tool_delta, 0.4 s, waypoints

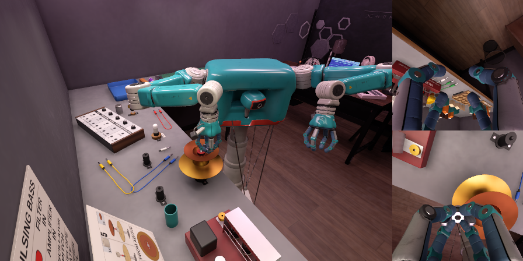R 44 463 587, 1 100 0, -17 1 99, 12, tips 0 -12 123, 13 0 122, 0 13 123, -12 0 123. L 462 477 611, -9 92 -38, 80 29 52, 47, tips 0 30 123, 31 0 124, 0 -30 123, -30 0 123. Base. Camera 725, 0 55 84, 100 0 0

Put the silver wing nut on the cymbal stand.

R500500500500500500488t500509495i488499494m501486493r513499494 L500499501500500500501i500500500m500501500r500500500 B422504468
